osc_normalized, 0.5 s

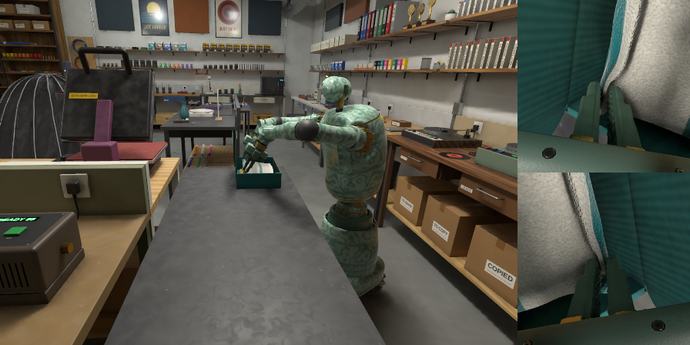R 619 -100 888, 50 0 -87, 87 -2 50, 8. L 624 99 890, 50 -1 -87, -87 4 -50, 9. Base. Camera 729 1507 1349, -11 -94 -32, -99 11 2

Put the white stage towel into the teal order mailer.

[-0.006, -0.004, -0.066, 0.002, -0.056, -0.014, 0.73, -0.001, -0.001, -0.059, -0.007, -0.050, 0.000, 0.71, 0.000, 0.000, 0.000]
